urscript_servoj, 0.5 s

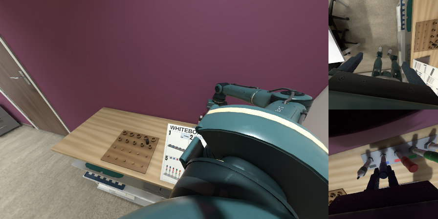R joints 100 112 -113 74 91 -76 32, 176 -715 158, 0 0 -100, -94 -35 -1, 21. L joints 125 39 -98 106 -60 97 -113, 393 140 443, 0 0 -100, 0 -100 0, 110. Torso joints 488. Base. Head -52 36. Camera 83 -69 632, 50 -64 -59, -79 -62 0
servoj([1.7468, 1.9488, -1.9716, 1.2875, 1.5805, -1.3237, 0.5632]) # right
rq_move(205) # right
servoj([2.1777, 0.6722, -1.7023, 1.8435, -1.0492, 1.6852, -1.9694]) # left
rq_move(0) # left
set_torso([0.488])
set_base([0.000, 0.000, 0.0000])
set_head([-0.9073, 0.6290])

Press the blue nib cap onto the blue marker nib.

rq_move(170) # right
set_base([0.000, 0.000, 0.0001])
